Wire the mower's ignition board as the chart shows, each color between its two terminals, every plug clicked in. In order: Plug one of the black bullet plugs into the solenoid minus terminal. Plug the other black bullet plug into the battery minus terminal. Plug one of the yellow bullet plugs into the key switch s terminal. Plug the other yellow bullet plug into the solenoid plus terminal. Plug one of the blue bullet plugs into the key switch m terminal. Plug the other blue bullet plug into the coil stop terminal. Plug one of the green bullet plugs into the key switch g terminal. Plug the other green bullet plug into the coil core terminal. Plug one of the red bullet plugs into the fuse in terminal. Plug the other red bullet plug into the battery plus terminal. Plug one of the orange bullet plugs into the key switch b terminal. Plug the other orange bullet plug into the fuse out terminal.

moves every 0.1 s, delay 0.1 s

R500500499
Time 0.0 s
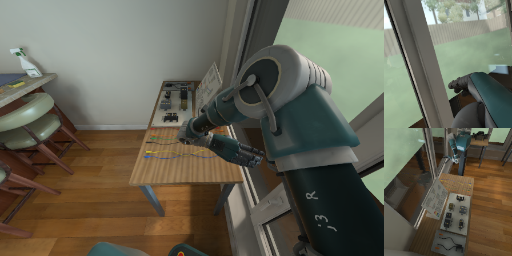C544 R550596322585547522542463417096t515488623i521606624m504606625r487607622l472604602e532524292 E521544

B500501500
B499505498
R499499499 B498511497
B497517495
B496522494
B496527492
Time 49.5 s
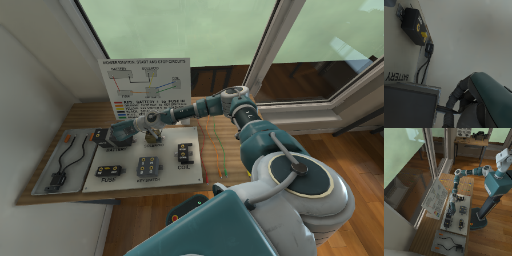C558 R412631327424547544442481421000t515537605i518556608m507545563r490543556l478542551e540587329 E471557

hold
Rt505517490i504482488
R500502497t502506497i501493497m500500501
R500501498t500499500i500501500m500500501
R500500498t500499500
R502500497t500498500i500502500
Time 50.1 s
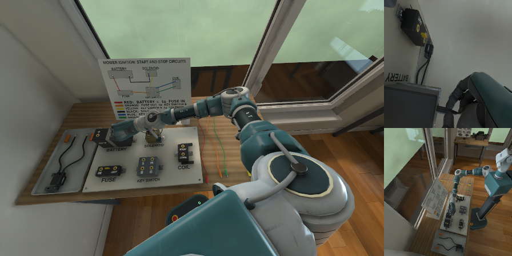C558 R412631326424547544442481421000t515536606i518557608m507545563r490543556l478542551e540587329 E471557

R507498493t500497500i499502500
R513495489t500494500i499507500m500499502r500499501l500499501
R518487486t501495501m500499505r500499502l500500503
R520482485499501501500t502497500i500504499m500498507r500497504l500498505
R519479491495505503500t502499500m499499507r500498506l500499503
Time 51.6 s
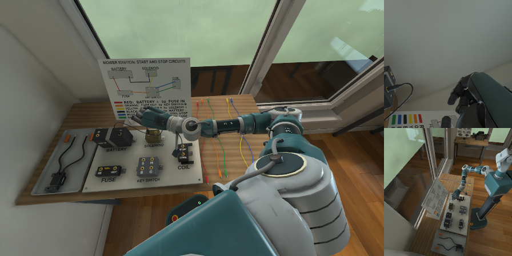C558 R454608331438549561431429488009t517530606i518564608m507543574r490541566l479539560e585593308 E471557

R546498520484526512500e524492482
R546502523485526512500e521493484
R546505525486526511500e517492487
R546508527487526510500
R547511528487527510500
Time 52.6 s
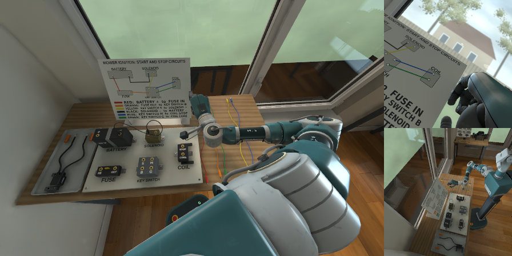C558 R505616359480566573492425566009t517530606i518564608m507543574r490541566l479539560e598586297 E471557

R549520528492528510500e500503498
R550521528493528510500e499504498
R551522529493529511500e498505499
R550522528493528511500
R548522526493528512500
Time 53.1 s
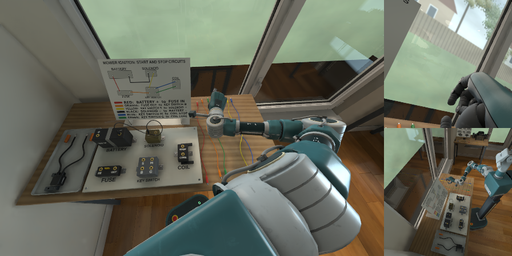C558 R532627373502574568539437568009t517530606i518564608m507543574r490541566l479539560e598588297 E471557

R546523524493528513500
R545523524493527514500
R543523524493527516500
R540523522494527518500e489512504
R535523520494526519500e487512506
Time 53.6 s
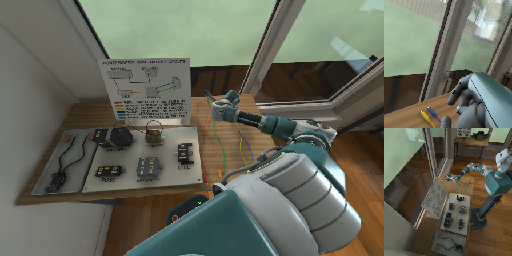C558 R556640385511583554580461545009t517530606i518564608m507543574r490541566l479539560e593595297 E471557

R530522519495524520500
R522519515496521519500
R515516511497517517500
R509512508498513513500
R506509505499509509500
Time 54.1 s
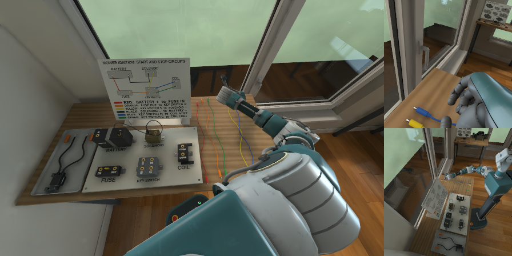C558 R568650393500589545599494512009t517530606i518564608m507543574r490541566l479539560e587600299 E471557

R503504502499504505500
hold
R500499498500500500500
R499499498
R499500500t501502500i500498500
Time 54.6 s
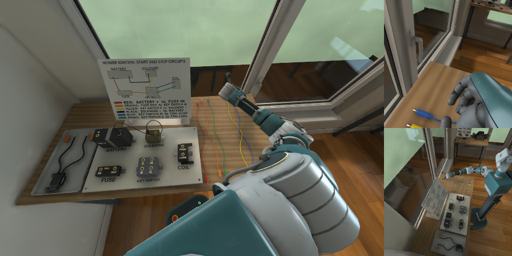C558 R569652394497590544600500506009t517530606i518564608m507543574r490541566l479539560e586601299 E471557

R498505508
R498510515500501500500t501507498i501493497m500500498r500500498l500501498
R497514519t500501500i500499500m500501500r499500500l501500500
R498516517t500504498i500495498m500500499r500500499l500500499
R499516510t499498502i499502502m500500501r500500501l500500501
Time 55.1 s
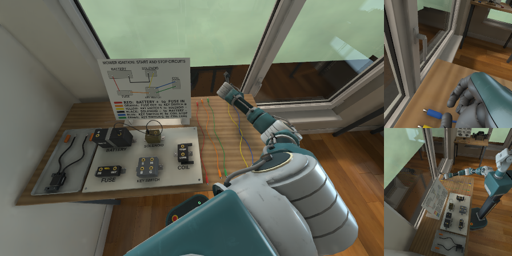C558 R568658402497590543600500505003t518534605i518560607m507544573r490540565l479539559e578604304 E471557

R500514504
R499512500
R499508499t500499500
R499505498t500499500
hold
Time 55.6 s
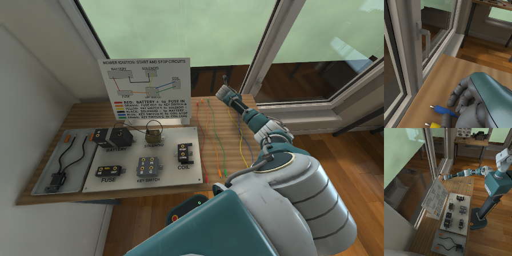C558 R568663403497590544600500505004t518534605i518561608m507543574r490541566l478539559e575606305 E471557

R499504499
Rt499498502
hold
Ri500499500
R499503499t499503502i501495500
R499501499t499503501
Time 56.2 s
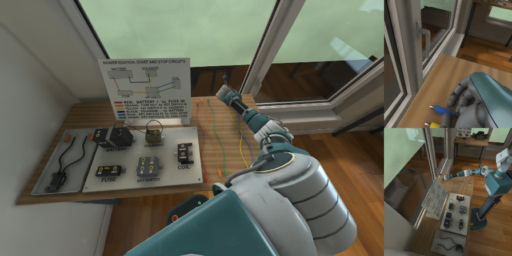C558 R568663404497590544600501505003t518534605i518561608m507543574r490541566l478539559e575606305 E471557

Rt499503501i500495500
Rt499499501i500497500
Rt500499499i500497498
Rt500501498i501496497m500500498r500500498l501500498
Rt500503498m500500497r500500497
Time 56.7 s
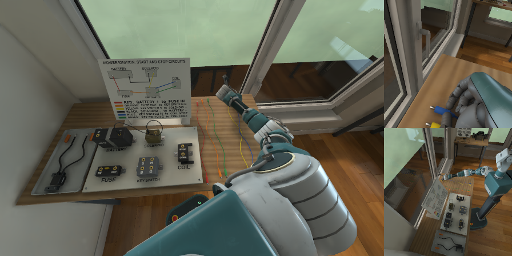C558 R568663404497590544600500505000t518535606i518557608m507543574r490541566l478539559e575606305 E471557

Rt500505498i501495498m500500497l501500497
Rm500500497r500500497
Rt501506498i501494498m500500497r500500497l500500498
Rm500500497l500500498
Rm500500497r500500497l500501498
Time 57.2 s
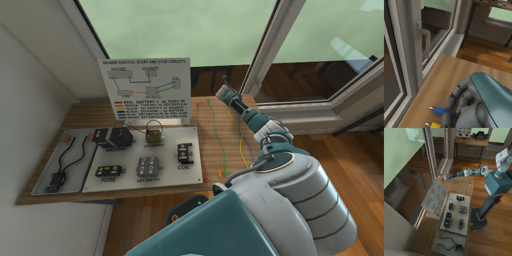C558 R568663403497590544600500505000t518535605i519556608m507543569r490540561l479539556e575606305 E471557

hold
Rm500500497r500501497l500501498
hold
hold
Rm500501498r499501498l500501498
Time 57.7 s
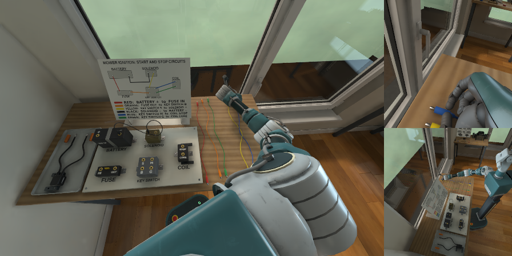C558 R568663403498590544600500505000t518535606i519556608m507543565r490541558l479541553e575606305 E471557

hold
hold
hold
R499497498
R499493498e504495502
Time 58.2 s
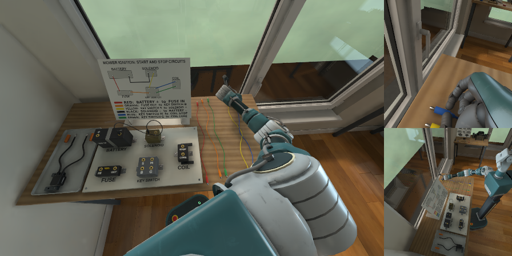C558 R568663403498590544600500505000t518535606i519556608m507544563r490542556l478542551e575606305 E471557

R499486497i500496498m500501499r500501499
R499479495t499502500i500498500m500501500r500501500
R498472493t499502500i500498499
R495467492t499501502i500499501m499498512r500498510l501497509
R487465490500498500500t500503502i500499501
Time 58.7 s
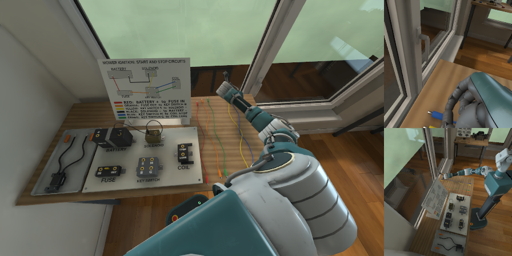C558 R568653402497590544600500505000t518540605i519552607m507545563r490542556l478541551e580602304 E471557

R476467487500496500500
R479479489500496500500t500501499i500498499m500501502l500500502
R489492494t500502498i501496498m500501498r500500499l500501498
R498500498500499500500m500500497r500500497l501500497
Rm500500497l501500497
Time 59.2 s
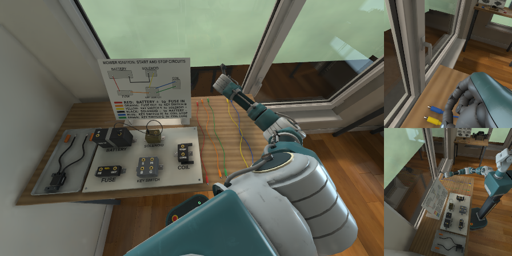C558 R560643398495590544600500510000t518541606i519552608m506544573r490540565l479539559e582601304 E471557

Rm500500497r500500497l500501498
Rr500501498
R502504500t500501499i500499499l500500499
R506513504t500498500i499503500m500500502r500500501l500500501
R510522507t500493500i499508500m500499503r500499503l501499503
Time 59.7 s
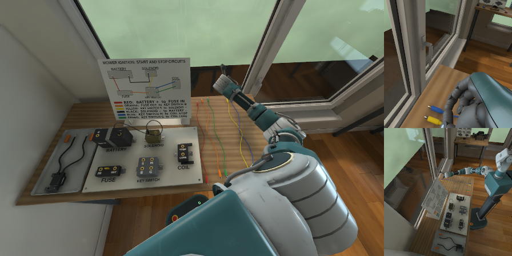C558 R561644398495590544599500510000t517540606i519552608m506544569r490541561l479540556e581601304 E471557

R513526509500501500500t500492501i499509500m500499504r500499505
R513527508t500494500i499507500m500500502r500500502l500500502
R510525507m500501502r500500502l500500501
R507522504
R504518502
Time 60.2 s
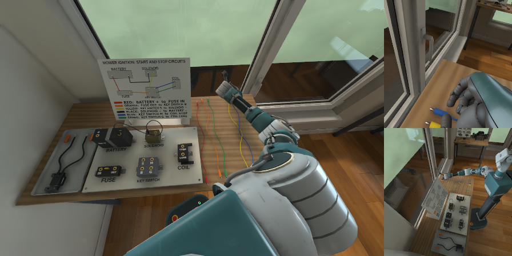C558 R567658403495590543600501509005t517533606i518561608m506543574r490540566l479539559e577605304 E471557

R501512499
R500503499
hold
hold
R502500499
